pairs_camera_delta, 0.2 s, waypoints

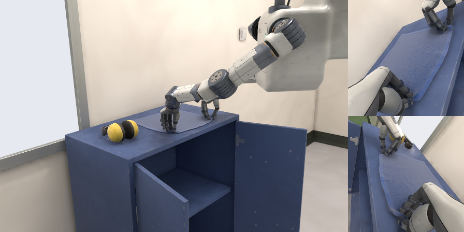R 173 6 1787, -6 98 18, -99 -4 -10, 3, tips 15 29 124, 21 48 124, 4 48 125, -13 47 122, -28 48 110. L -1 59 1626, 1 93 37, 19 36 -91, 0, tips 14 -37 125, 20 -50 126, 4 -50 126, -12 -47 122, -28 -48 110. Camera 1435, -3 -96 -28

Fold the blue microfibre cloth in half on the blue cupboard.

R: position x=+2 y=+2 z=+1 rotation rx=-0.1 ry=+0.1 rz=-0.3 grip=-3 thumb thumb_x=+2 thumb_y=+23 thumb_z=-8 index index_x=-1 index_y=-11 index_z=-5 middle middle_x=+1 middle_y=-7 middle_z=-4 ring ring_x=+0 ring_y=+1 ring_z=+0 little little_x=+0 little_y=+0 little_z=+0 | L: position x=+0 y=+3 z=-1 rotation rx=-0.1 ry=+0.0 rz=-0.1 thumb thumb_x=+4 thumb_y=-27 thumb_z=-12 index index_x=-1 index_y=+16 index_z=-7 middle middle_x=+1 middle_y=+8 middle_z=-4 ring ring_x=+0 ring_y=-1 ring_z=+0 little little_x=+0 little_y=+0 little_z=+0
